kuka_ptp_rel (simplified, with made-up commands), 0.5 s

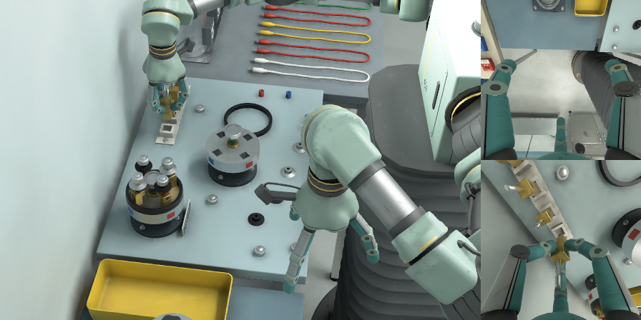R joints 86 20 -92 53 -123 102 65, 646 -187 96, 0 0 -100, -45 90 0, 16, tips 0 -16 146, 14 8 146, -14 8 146. L joints 127 78 -95 118 -129 149 -80, 329 412 329, 0 0 -100, 45 -89 0, 142, tips 0 82 147, 71 -41 147, -71 -41 147. Torso joints 382. Base. Camera 429 1178 1266, 2 -71 -70, -100 -5 2

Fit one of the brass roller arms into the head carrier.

R: PTP_REL {A1 5.75, A2 7.15, A3 1.86, A4 30.06, A5 0.04, A6 7.13, A7 -1.61}
R: GRIP(1.2)
L: PTP_REL {A1 -0.19, A2 0.00, A3 0.00, A4 -0.08, A5 0.03, A6 -0.21, A7 0.05}
